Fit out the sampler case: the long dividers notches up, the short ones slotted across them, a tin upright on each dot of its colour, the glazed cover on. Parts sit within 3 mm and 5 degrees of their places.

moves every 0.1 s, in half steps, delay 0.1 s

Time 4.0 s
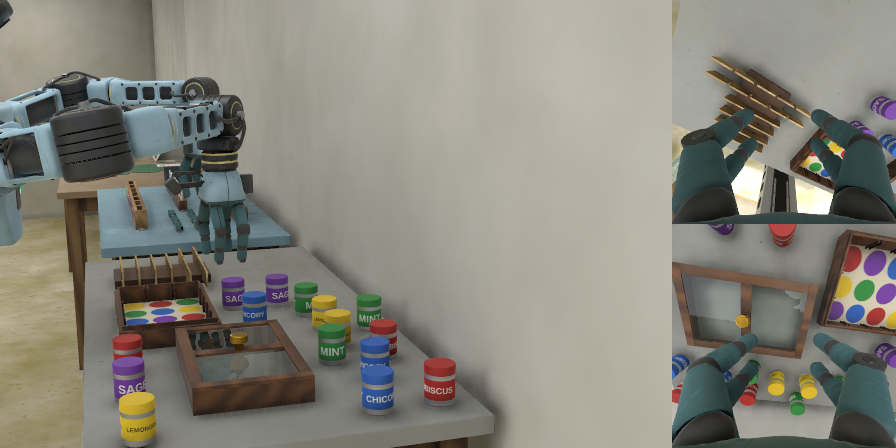C511 R451581599501600500460500591054t519467631i519536631m481536631r481464631e421528531 L425577731500600500576500435055t519534631i519463631m481463631r481537631e350523743

R462532467i500495500m500495500r500505500 L479552532500450500500t500488500i500512500m500512500r500488500
Rt500504499i500495499m500495499r500505499 L481552533500450500500t500488500i500512500m500512500r500488500
R492506494t500510498i500484497m500484497r500516497 L481552533500450500500t500495500i500513500m500513500r500487500
R497502497500500500500t500504500i500494499m500494499r500506499 L479554532500450500500t500494500i500506500m500506500r500494500
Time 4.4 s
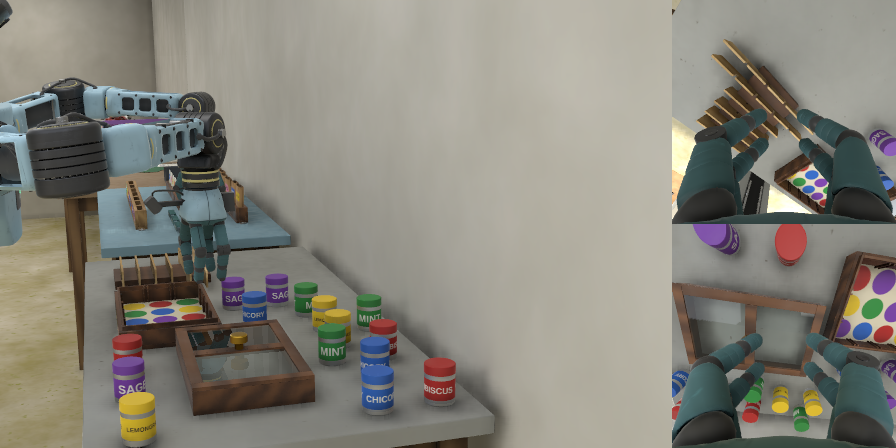C511 R445586594500600500460500591042t519471630i519529631m481529631r481471631e415533524 L422585736500600499591500458027t519519631i519476631m481476631r481524631e347526745

Rt500498501i500502501m500502501r500498501 L480554530501450498500i500506500m500506500r500494500e482514510
L480554528503450499500t500496499i500505498m500505498r500495498e483512508
Ri500505501m500505501r500495501 L481554527502450501500t500491497i500515495m500515495r500486495e489512506
L482556525500448500500t500499500i500502500m500502500r500498500
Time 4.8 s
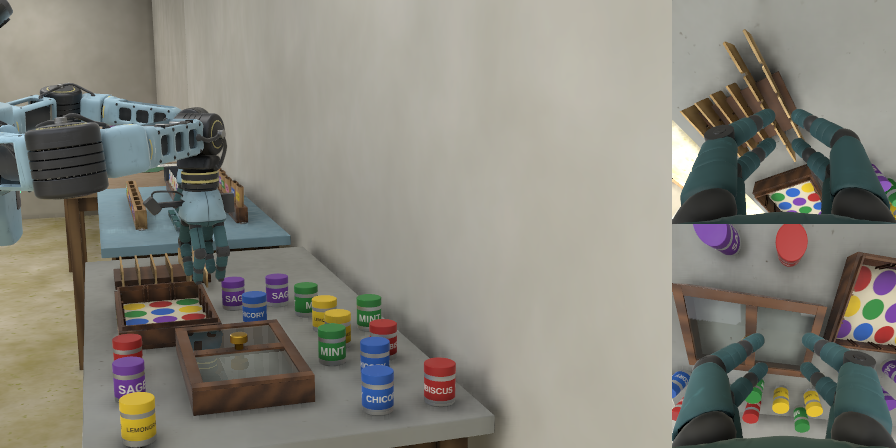C511 R445586594500600500460500591040t519472631i519527631m481527631r481473631e414533524 L419594741500600500599500485014t519515631i519484631m481484631r481516631e344529747

L486558522500448500500t500502501
L488558517500450500500
L491560511500454500500
L495556506501462498500
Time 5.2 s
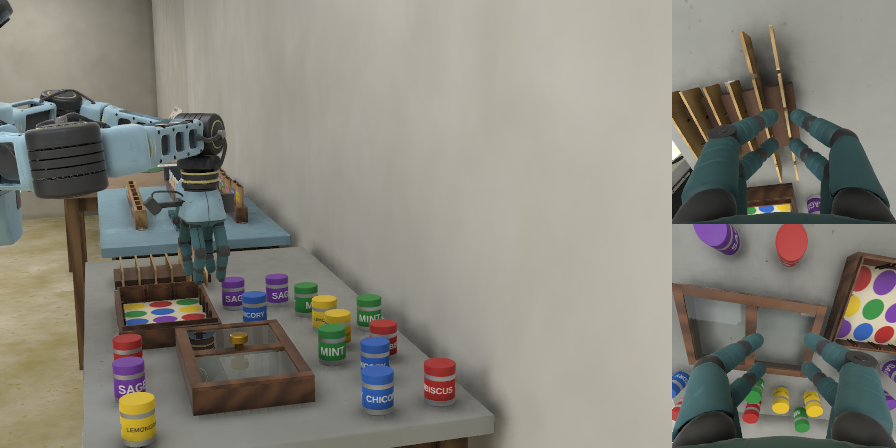C511 R445586594500600500460500591041t519471631i519529631m481529631r481471631e414533524 L418603745500600500599500513012t519514631i519486631m481486631r481514631e343532748

L497542503501474498500r500501500
hold
hold
L498502499500498500500
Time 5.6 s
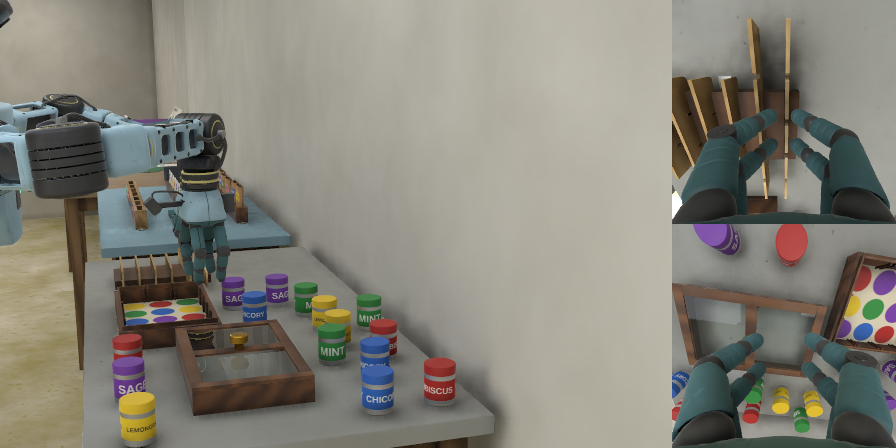C511 R445586594500600500460500591042t519471631i519529631m481529631r481471631e414533524 L417610745500600500596500527013t519515631i519485631m481485631r481515631e343534748

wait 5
R496500498
hold
hold
hold
L503510499
L504520500
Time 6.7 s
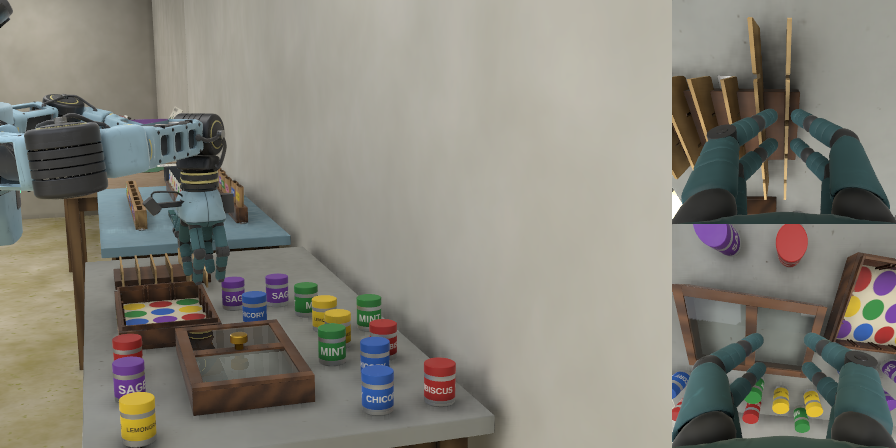C511 R445586594500600500460500591042t519471631i519529631m481529631r481471631e414533524 L417610745500600500596500527013t519515631i519485631m481485631r481515631e343534748

L504530500
L502530501
L500522500
hold
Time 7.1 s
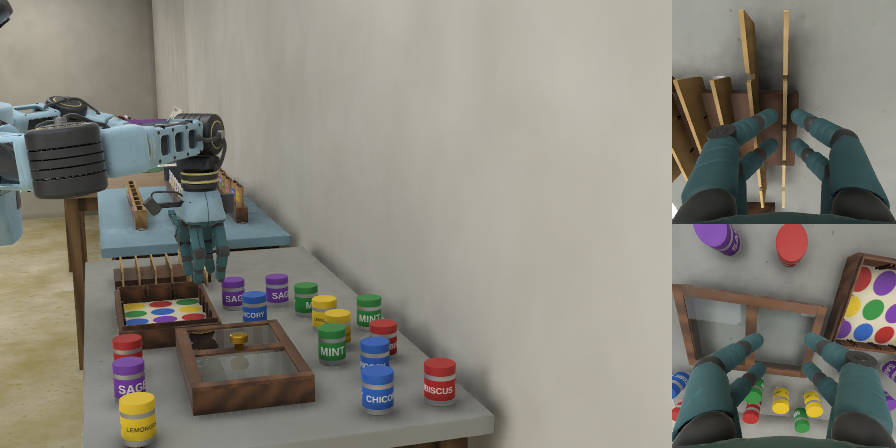C511 R445587594500600500460500591042t519471631i519529631m481529631r481471631e414533524 L418614745500600500596500527013t519515631i519485631m481485631r481515631e345536747

hold
L498502499
hold
hold
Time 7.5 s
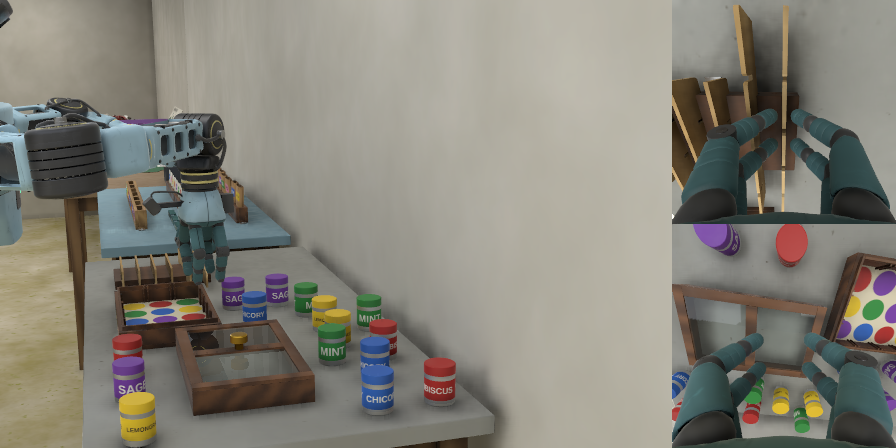C511 R445586594500600500460500591042t519471631i519529631m481529631r481471631e414533524 L418615745500600500596500527013t519515631i519485631m481485631r481515631e345537747

L498502499t500495500i500505500m500505500r500495500
L498504499
Lt500495500i500505500m500505500r500495500
L497504501t500495500i500505500m500505500r500495500
Lt500495500i500505500m500505500r500495500
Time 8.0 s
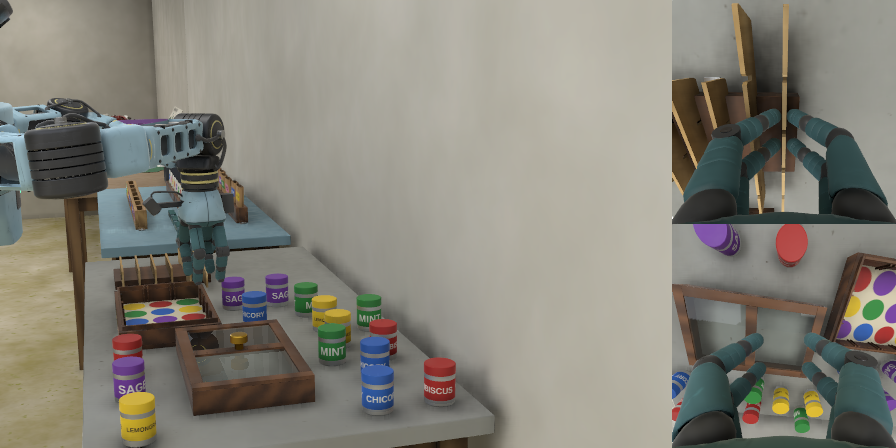C511 R445586594500600500460500591042t519471631i519529631m481529631r481471631e414533524 L418616745500600500596500527004t519510631i519490631m481490631r481511631e345537747

L498496499t500499500i500501500m500501500r500495500
L498474499t500496498i500506497m500506497r500495498
L499446497t500490495i500515492m500515492r500486493
L500416487t500485491i500523486m500524486r500479487
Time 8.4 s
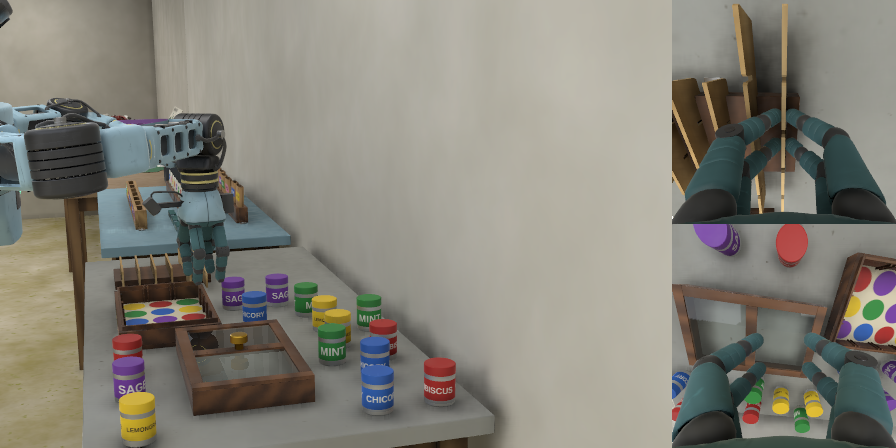C511 R445587594500600500460500591042t519471631i519529631m481529631r481471631e414533524 L418615745500600500596500527001t519508632i519491632m481491632r481508632e345537747

L500402467t500485491i500524486m500524486r500478486e489456499
L499418429502500501500t500485492i500523487m500523487r500479487e500460496
R498498499 L501444397t500486493
L504470372
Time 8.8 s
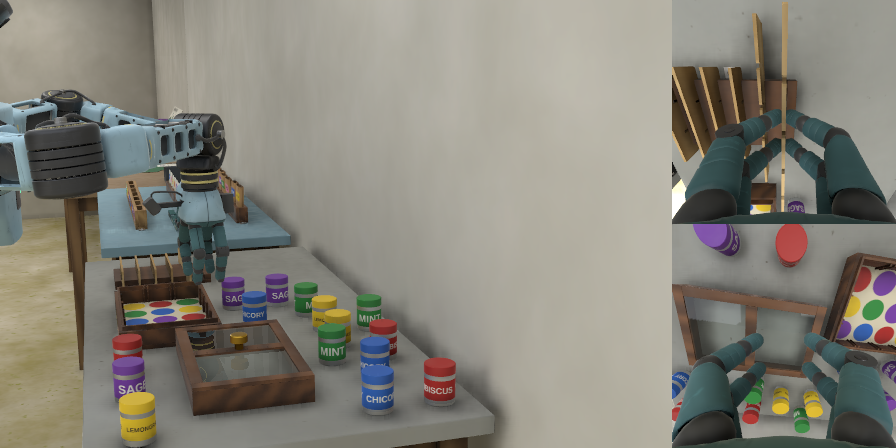C511 R445586594500600500459500591042t519471631i519529631m481529631r481471631e414533524 L418602741501600500596499527000t519507630i519493631m481493631r481507630e343531747

L503486363502500501500
L501496358
L502500356
L502500356500500500500
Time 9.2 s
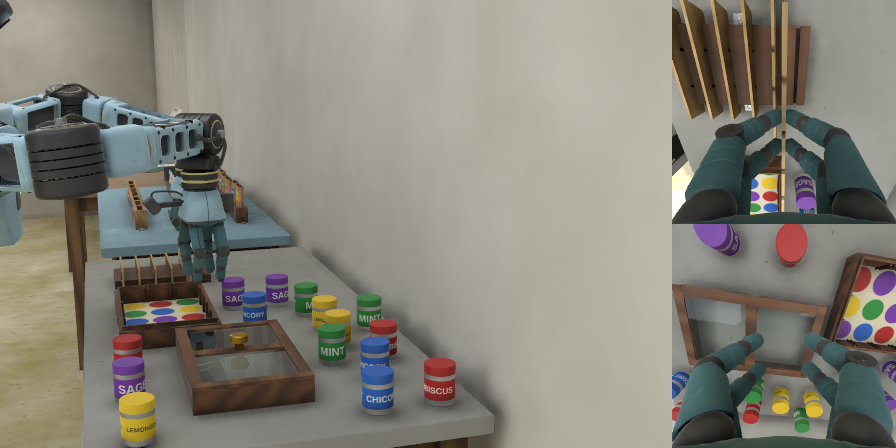C511 R445586594500600500460500591042t519471631i519529631m481529631r481471631e414533524 L419598723500600502596499527000t519507630i519493631m481493631r481507630e348528745

L502500356e567486458
L502500356500500500500
L502500356
L502500356501500503500
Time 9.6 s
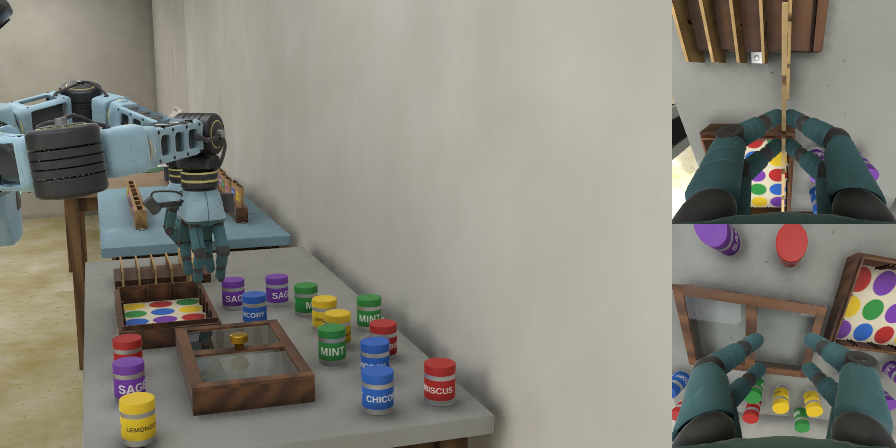C511 R445586594500600500460500591042t519471631i519529631m481529631r481471631e414533524 L420598700500600503596499527000t519507630i519493631m481493631r481507630e359526739

L501500358
L501502358
L501506364
L500516384
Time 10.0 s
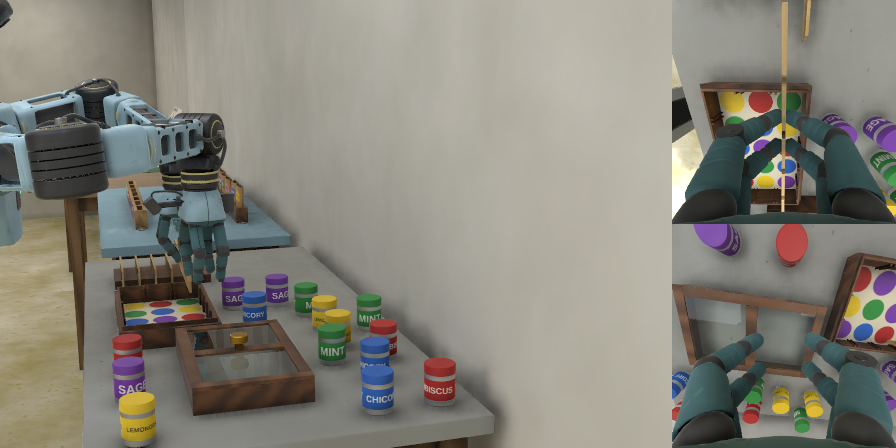C511 R445586594500600500460500591042t519471631i519529631m481529631r481471631e414533524 L421598675499600504596500527000t519507630i519493631m481493631r481507630e371525728

L499524411
L498522446
L499514473
hold
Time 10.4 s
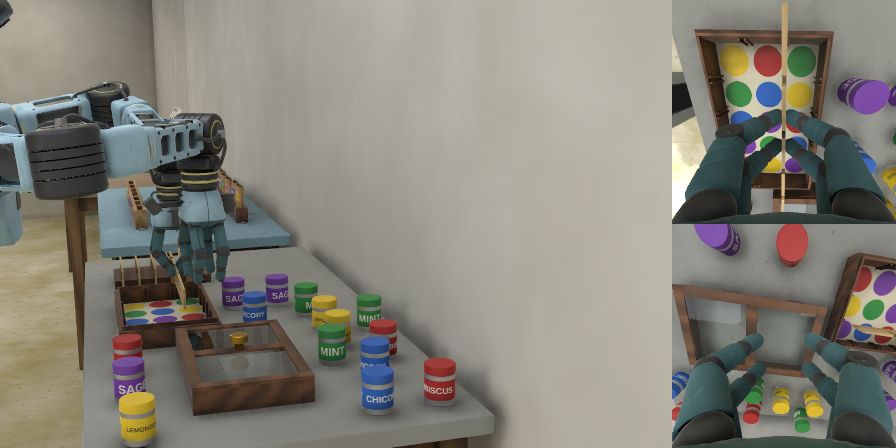C511 R445586594500600500459500591042t519471631i519529631m481529631r481471631e414533524 L421601659499600504596500527000t519507630i519493631m481493631r481507630e379527718

hold
hold
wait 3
L498498504
hold
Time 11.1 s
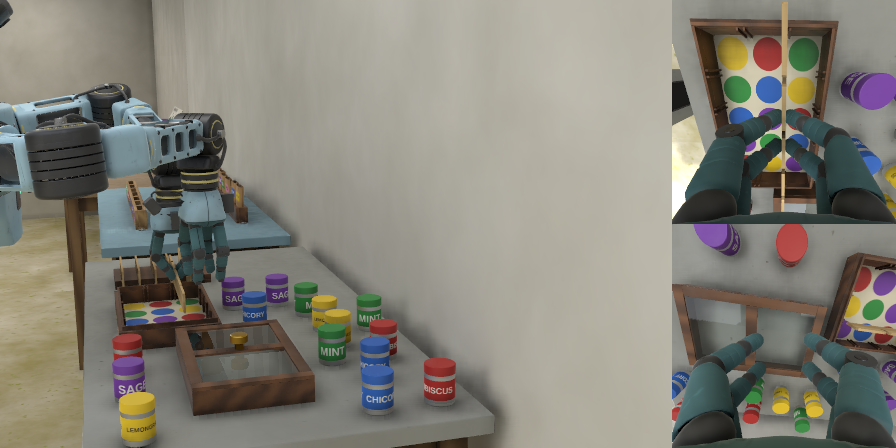C511 R445586594500600500460500591042t519471631i519529631m481529631r481471631e414533524 L421602658499600503596500527000t519507630i519493631m481493631r481507630e380528717

hold
L497500501
L497500501
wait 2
L499512502
L501522503499502502500
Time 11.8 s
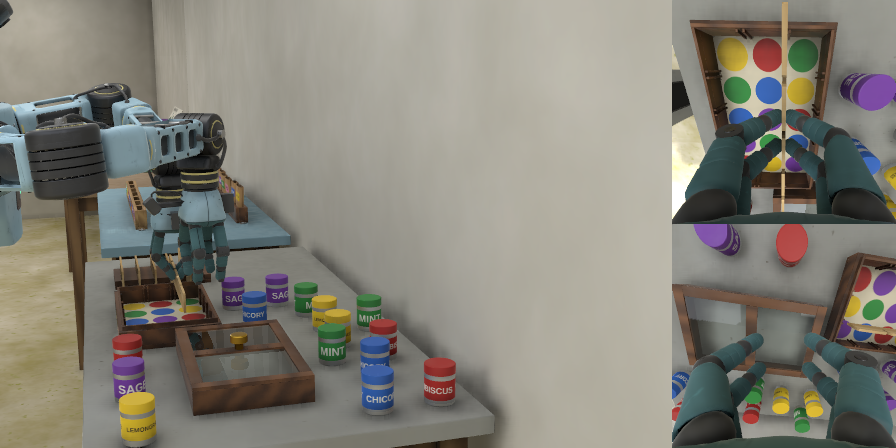C511 R445586594500600500460500591042t519471631i519529631m481529631r481471631e414533524 L421602658499600503596500527000t519507630i519493631m481493631r481507630e380528717

L502526501
L500522500
L499516497498500499500
L497512497
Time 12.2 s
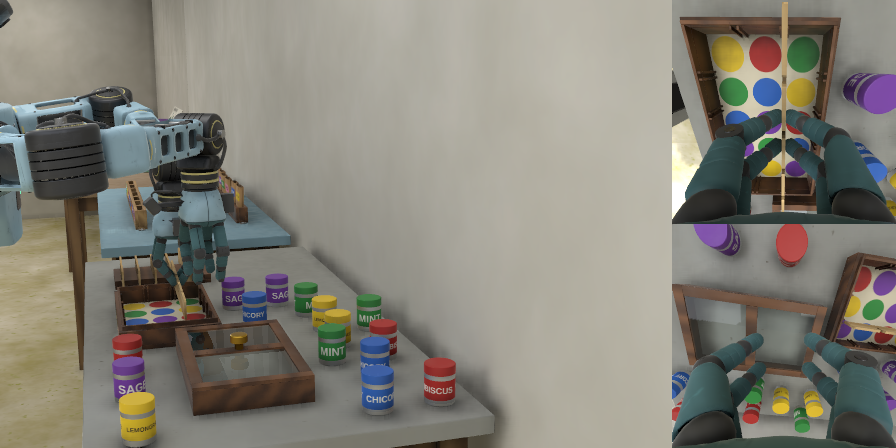C511 R445586594500600500460500591042t519471631i519529631m481529631r481471631e414533524 L422605658498600503596501527000t519507630i519493631m481493631r481507630e380530716

L498510499496500498500
L497512501495500498500
L498520504495500498500
L497528503495500498500e498508505
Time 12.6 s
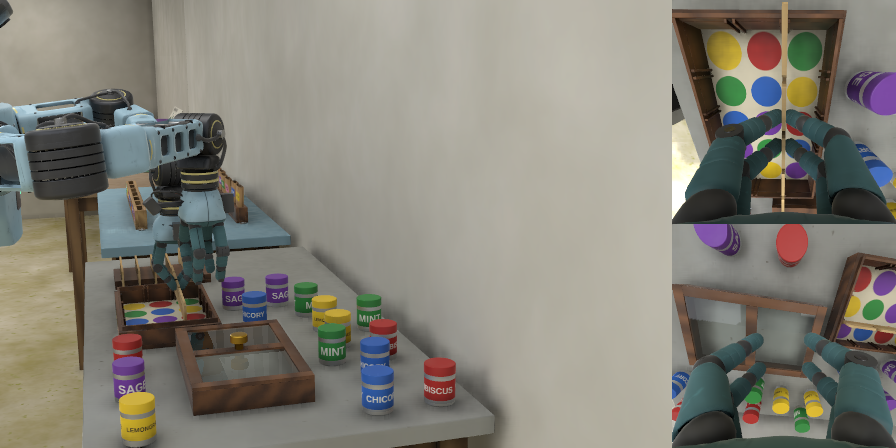C511 R445586594500600500459500591042t519471631i519529631m481529631r481471631e414533524 L422608658499600501596501527000t519507630i519493631m481493631r481507630e380531717

Re501494503 L497536503t500487494m500523486r500478487
L497540503
L497536501
L497532501
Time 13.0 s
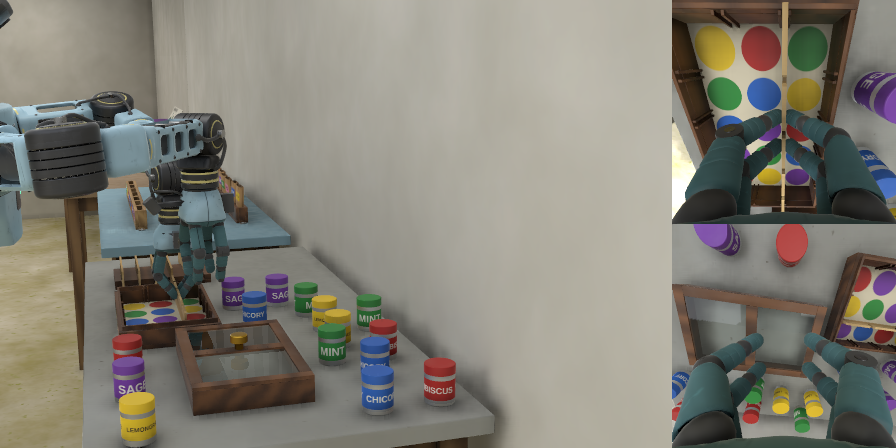C511 R445586594500600500460500591042t519471631i519529631m481529631r481471631e414532524 L422613658499600499596501527000t519507630i519493630m481493630r481507630e380533717

L497520501
hold
hold
hold
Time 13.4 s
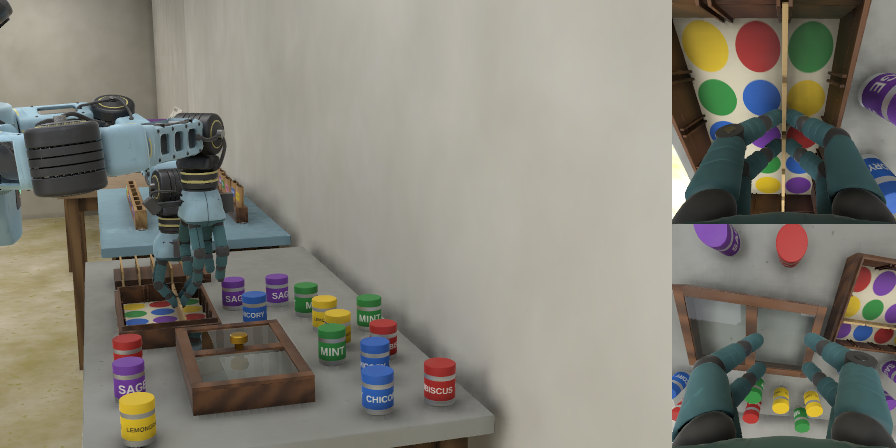C511 R445586594500600500459500591042t519471631i519529631m481529631r481471631e414532524 L422616658500600499596501527000t519507630i519493630m481493630r481507630e380534717

Lt500490496i500517491m500517491r500483491
L497504501t500497498i500506497m500506497r500494497
Lt500501500i500499500m500499500r500501500
L497498501t500503500i500497500m500497500r500503500
L497472501t500505500i500495500m500495500r500505500
L497442507t500506500i500494500m500494500r500506500
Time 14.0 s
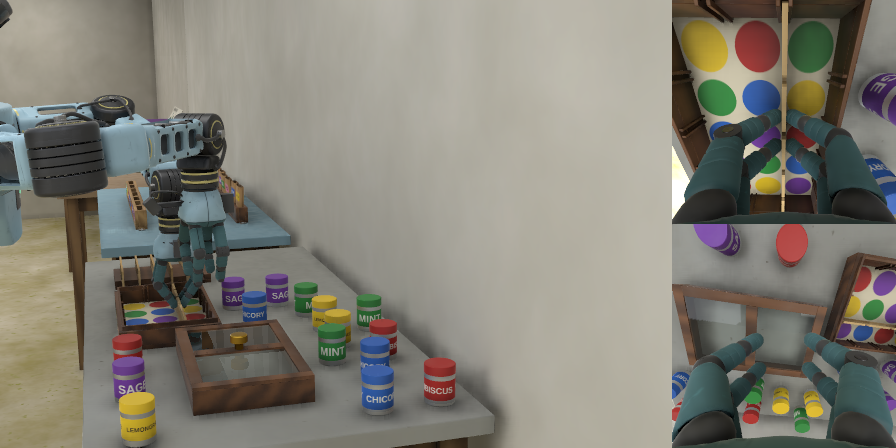C511 R445586594500600500459500591042t519471631i519529631m481529631r481471631e414532524 L422617658500600499596501527002t519509630i519491631m481491631r481509631e380535717

L491426540
L487430577
L481452613i500499500
L479472633
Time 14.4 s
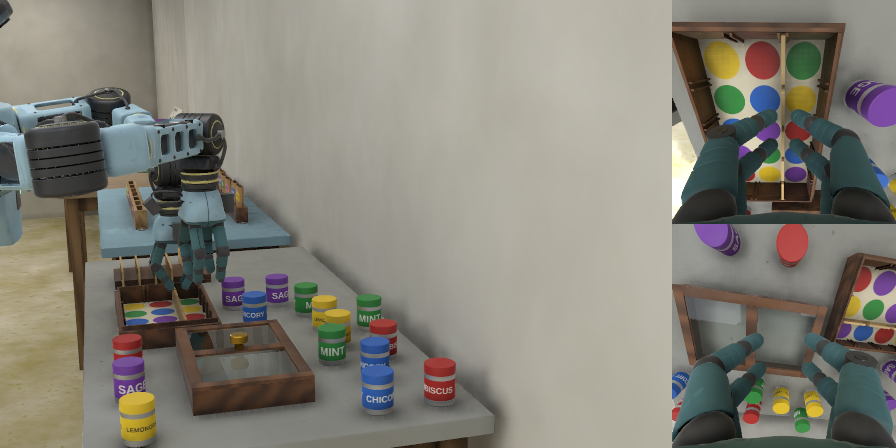C511 R445586593500600500460500591042t519471631i519529631m481529631r481471631e414532524 L421607663500600499596500527013t519515630i519485631m481485631r481514631e377530722

L478488644
L476496648502500501500
L476500649
L475500651
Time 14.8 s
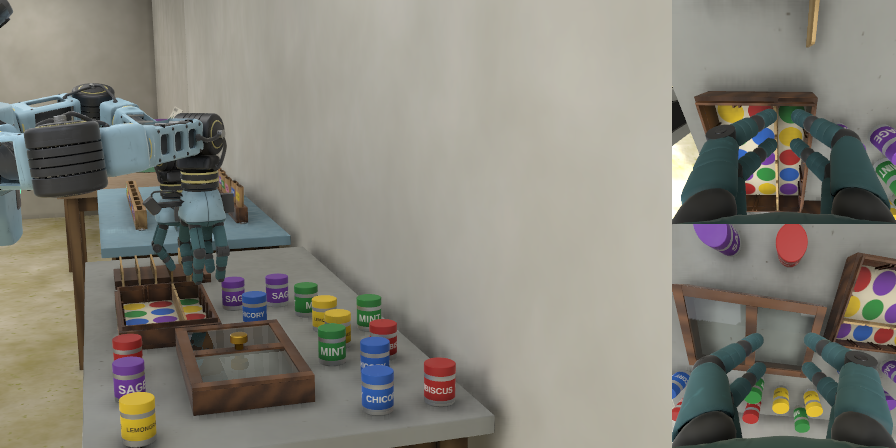C511 R445586594500600500460500591042t519471631i519529631m481529631r481471631e414532524 L418604684500600498596500527014t519515631i519485631m481485631r481515631e364528735

L475500651e413502550
L476500649
L476500649503500499500
L476500648
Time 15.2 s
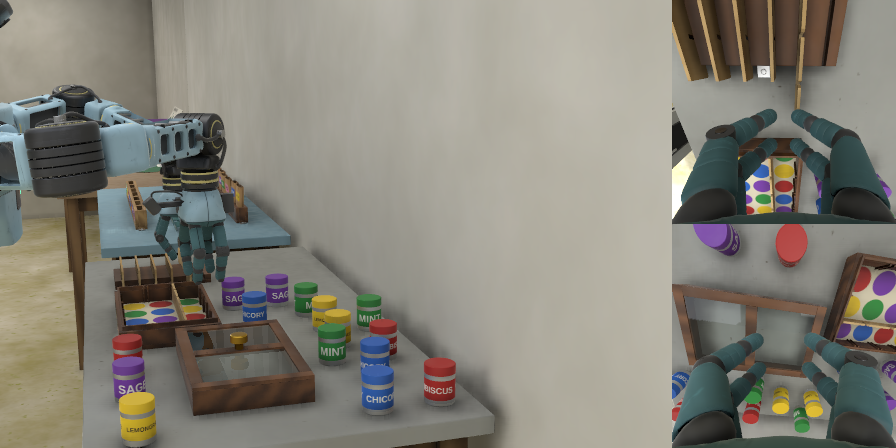C511 R445586594500600500460500591042t519471631i519529631m481529631r481471631e414532524 L415604708500600499596501527014t519515631i519485631m481485631r481515631e350529744

L476504648
L478512644
L481532619
L484552587
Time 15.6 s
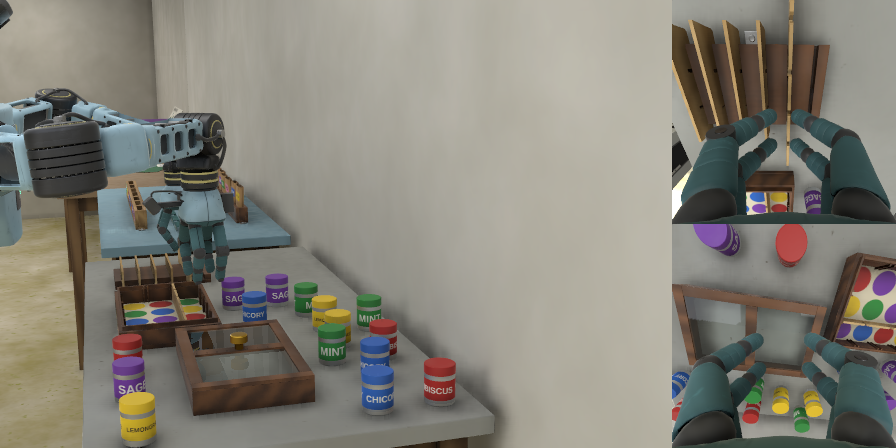C511 R445586594500600500460500591042t519471631i519529631m481529631r481471631e414532524 L411604732500600499596500527014t519515631i519485631m481485631r481515631e339531749

L490560550
L495554524503498499500e507510499
L496536509e507506499
L499520502
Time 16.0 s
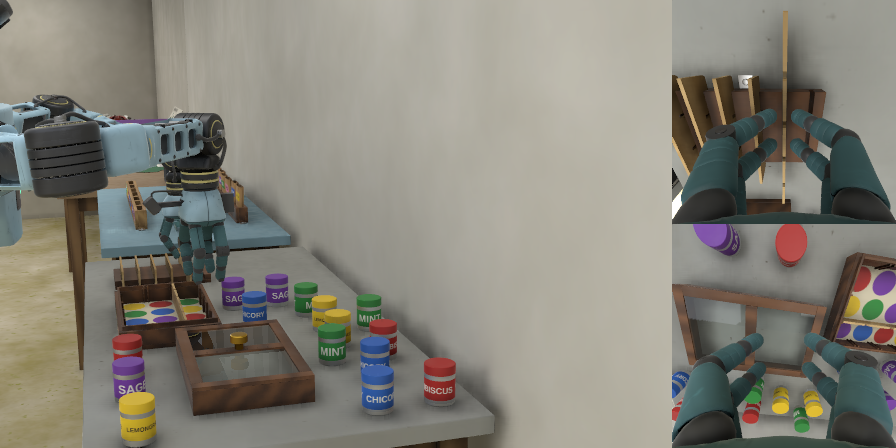C511 R445586594500600500459500591042t519471631i519529631m481529631r481471631e414532524 L410613743500600499596500527014t519515631i519485631m481485631r481515631e337535750

L498508499
hold
hold
hold
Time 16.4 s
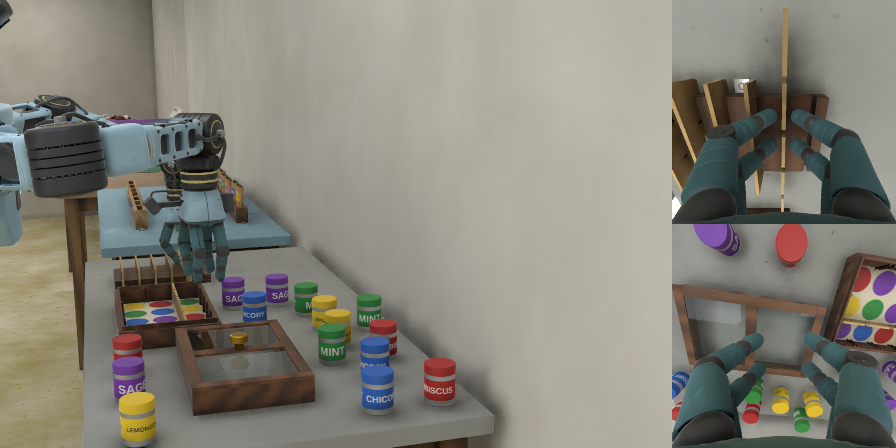C511 R445586594500600500460500591042t519471631i519529631m481529631r481471631e414532524 L410615743500600500596500527014t519515631i519485631m481485631r481515631e337535749

hold
hold
L499498497
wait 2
L499500497t500496500i500504500m500504500r500496500
L499502497
Li500504500m500504500r500496500
L498502499t500496500i500504500m500504500r500496500
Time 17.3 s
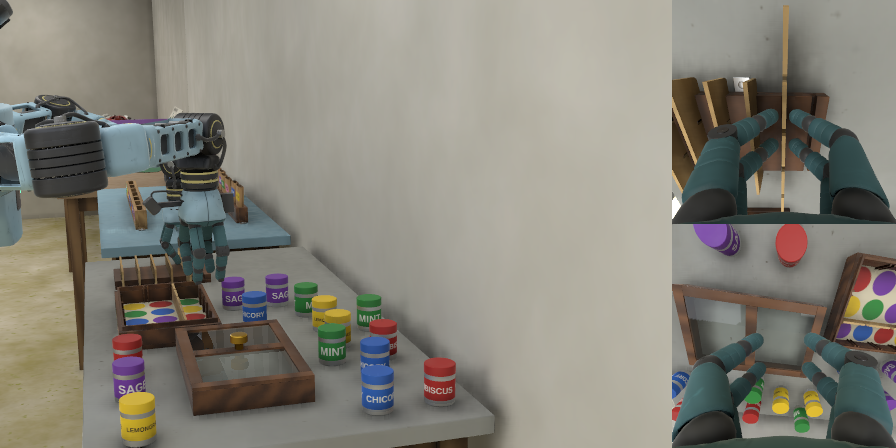C511 R445586594500600500459500591042t519471631i519529631m481529631r481471631e414532524 L410615743500600500596500527010t519513631i519487631m481486631r481513631e337535749

Li500504500m500504500r500496500
L498496499t500496500i500504500m500504500r500496500
L498472499t500500501i500502500m500504500r500496500
L499446497t500498499i500505498m500505498r500495498
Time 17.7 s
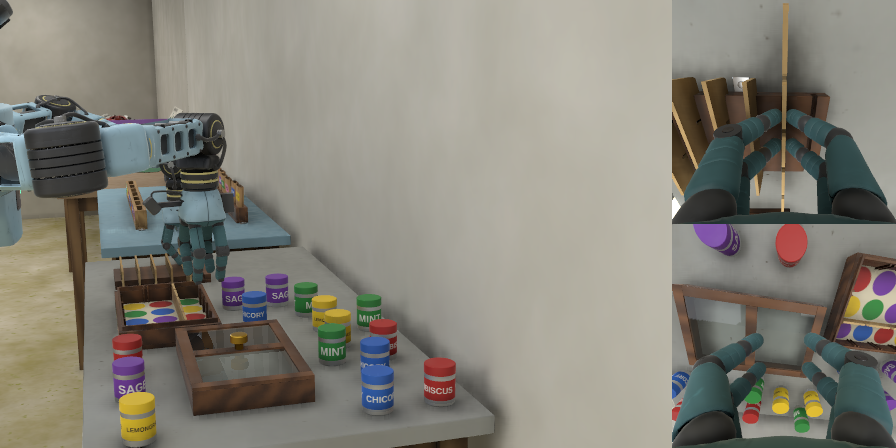C511 R445586594500600500460500591042t519471631i519529631m481529631r481471631e414532524 L410616743500600500596500527002t519509631i519491631m481490631r481509631e338535749

L499418484t500492496i500514493m500513493r500487493
L497404463t500486493i500521488m500521488r500479488
L498418428t500486492i500522487m500522487r500478487
L495446395501500503500i500521488m500521488
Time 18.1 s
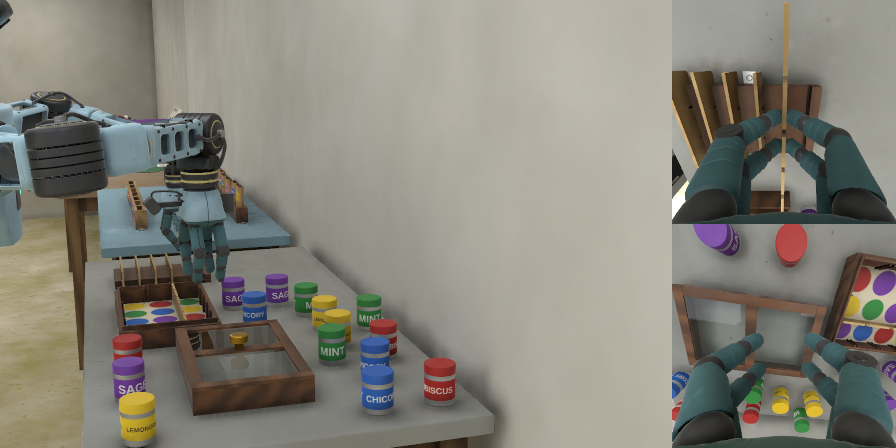C511 R445586594500600500460500591042t519471631i519529631m481529631r481471631e414532524 L410607742501600500596499527000t519508630i519492630m481492631r481507631e335532750

L496472370t500487493e536478488
L496488360e547478484
L496496355502500501500e558478478
L494500354
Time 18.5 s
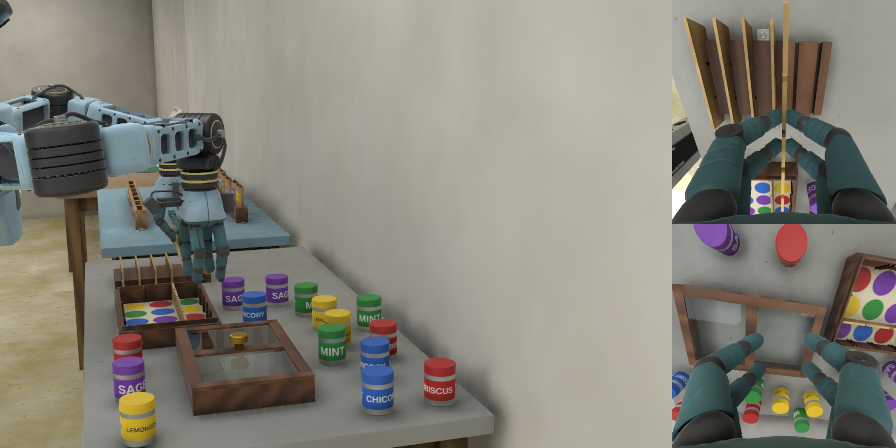C511 R445586594500600500460500591042t519471631i519529631m481529631r481471631e414532524 L410598723500600501596500527000t519507630i519493630m481493630r481507630e339528748

L494500354
L494500354
L494500354499502502500
L494500354
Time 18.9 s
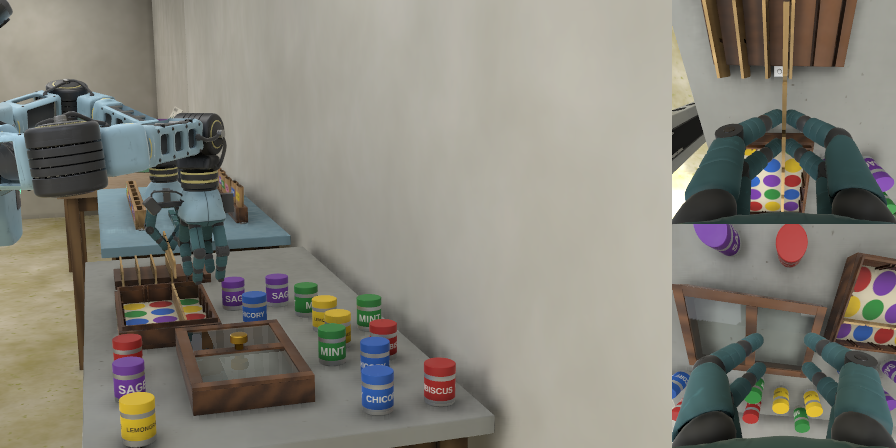C511 R445586594500600500460500591042t519471631i519529631m481529631r481471631e414532524 L409598700500600503596499527000t519507630i519493630m481493630r481507630e350526744

L495500353500500500500e593488432
L494502354500500500500e590486424
L496504355
L495508361500500500500
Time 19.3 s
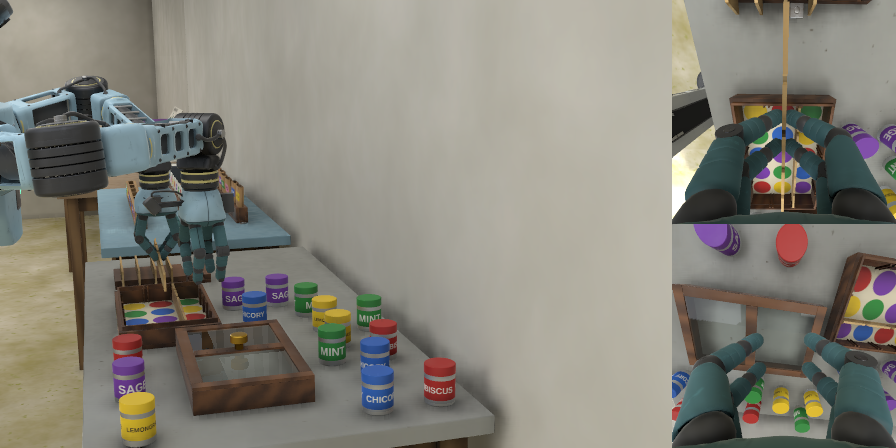C511 R445586594500600500460500591042t519471631i519529631m481529631r481471631e414532524 L409598677499600504596500527000t519507630i519493630m481493630r481507630e364524734

L495516381
L496524408
L495522443
hold
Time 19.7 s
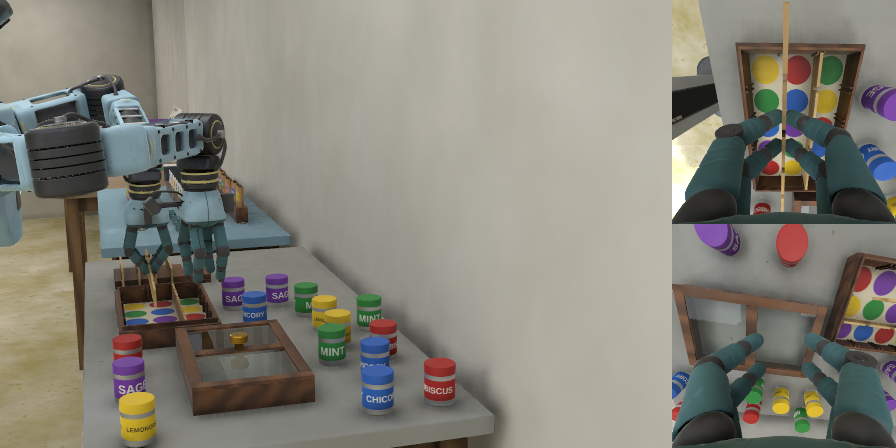C511 R445586594500600500460500591042t519471631i519529631m481529631r481471631e414532524 L408600658499600505596500527000t519507630i519493630m481493630r481507630e376524721

L496506489
hold
hold
hold
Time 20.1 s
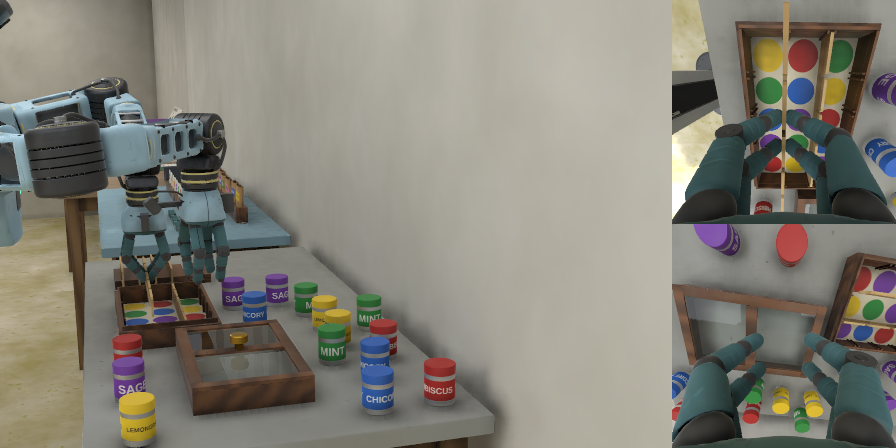C511 R445586594500600500459500591042t519471631i519529631m481529631r481471631e414532524 L408602654499600504596500527000t519507630i519493630m481493630r481507630e378525718

L500510500498500499500
L502518501496498500500
L502522501
L502520501
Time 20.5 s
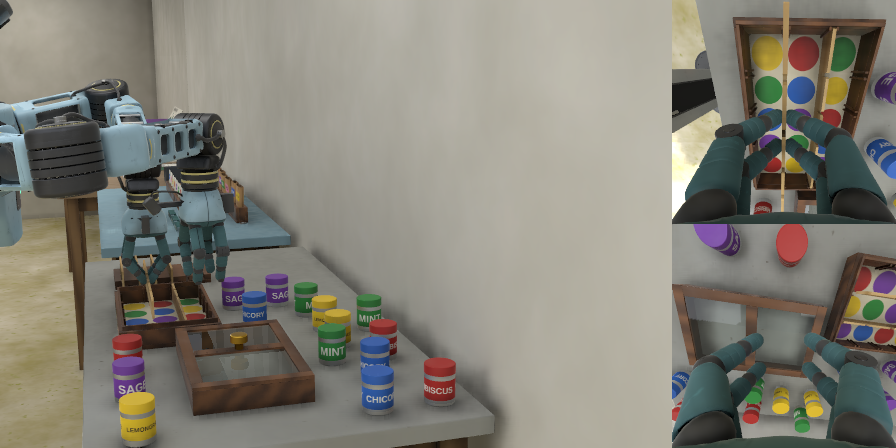C511 R445586594500600500460500591042t519471631i519529631m481529631r481471631e414532524 L408604654499600503596500527000t519507630i519493630m481493630r481507630e378526719

L500516500
L499512497
L499510497496500498500
L498512499
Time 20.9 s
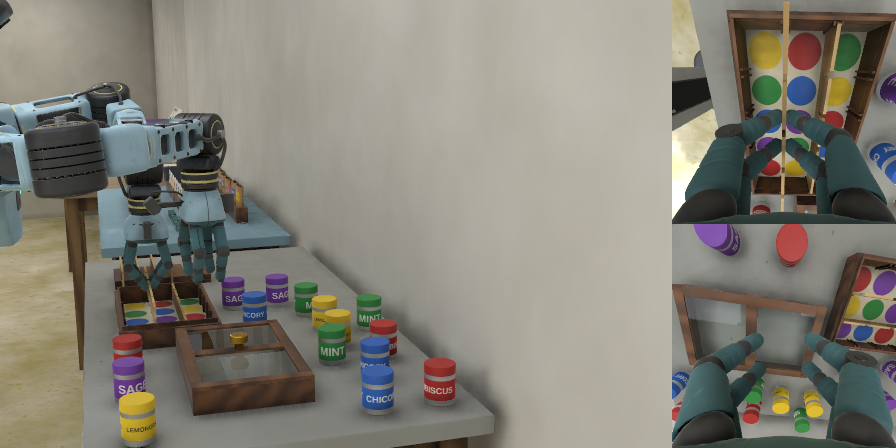C511 R445586594500600500460500591042t519471631i519529631m481529631r481471631e414532524 L409606654499600502596501528000t519507630i519493630m481493630r481507630e379528718

L497520501495500498500
L497528501495500498500
L497536501
L497540501
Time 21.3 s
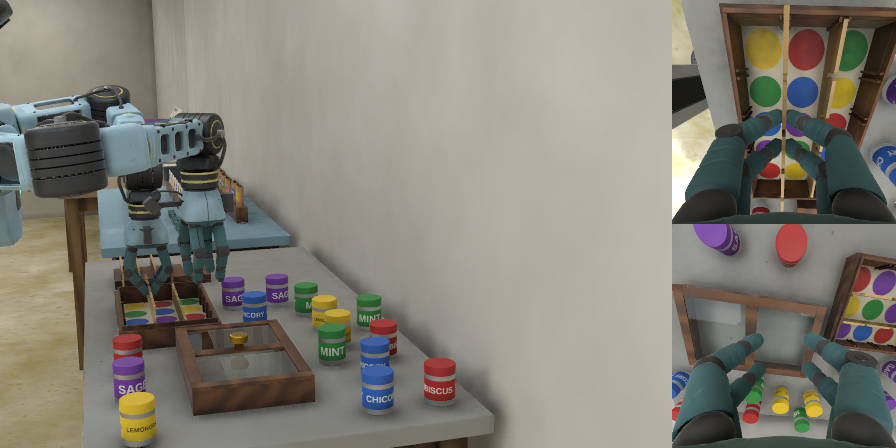C511 R445586594500600500459500591042t519471631i519529631m481529631r481471631e414532524 L409610654500600499596500528000t519507630i519493630m481493630r481507630e378529720

L497540501
L497532501
L497522501
hold
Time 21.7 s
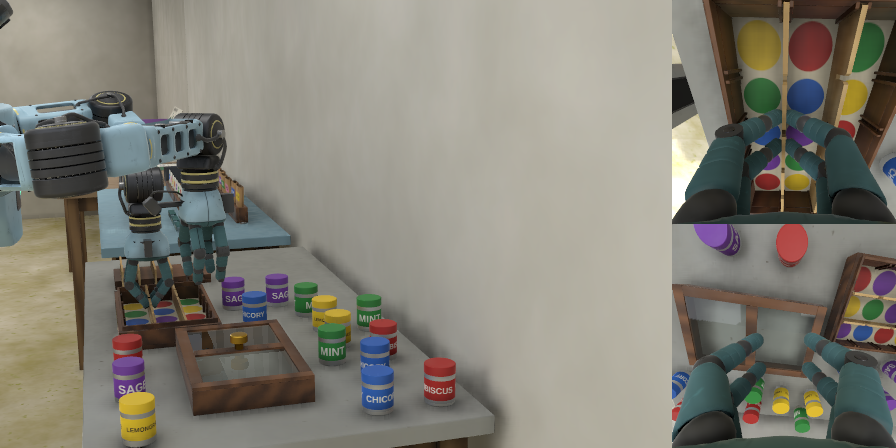C511 R445586594500600500460500591042t519471631i519529631m481529631r481471631e414532524 L409616654500600499596500528000t519507630i519493630m481493630r481507630e379532719

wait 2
L497504501t500491496i500516492m500517491r500484491
Lt500497499i500506498m500506498r500494498
L497502501t500501500i500499500m500499500r500501500
L497496501t500503500i500497500m500497500r500503500
L497472501t500504500i500496500m500496500r500504500
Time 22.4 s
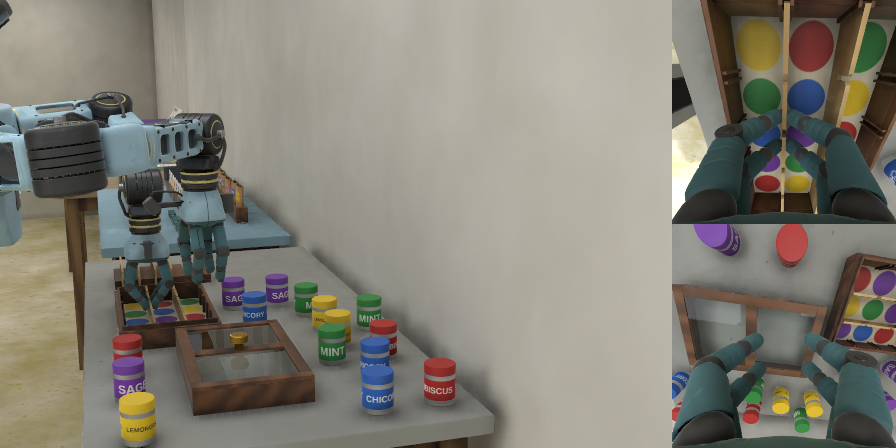C511 R445586594500600500459500591042t519471631i519529631m481529631r481471631e414532524 L409616654500600499596500528000t519508630i519492630m481492630r481508630e379533719

L496442509
L494428541t500501500i500497500m500497500r500503500
L491432582t500502500i500497500r500503500
L488456618t500502500m500498500e423470581
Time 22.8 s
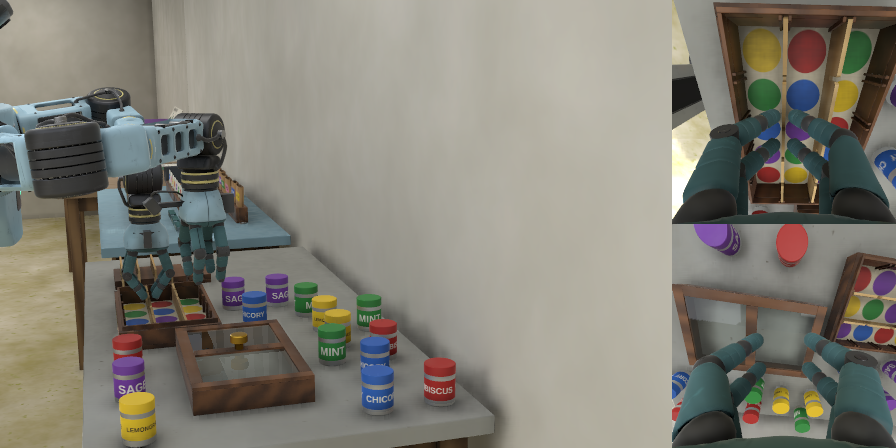C511 R445586594500600500460500591042t519471631i519529631m481529631r481471631e414532524 L409609656500600498596500528008t519512630i519488630m481488631r481512631e377530722

L486476637t500502501m500498500r500502500
L484490646502500501500t500502501i500499500
L485496649i500499501
L484498651
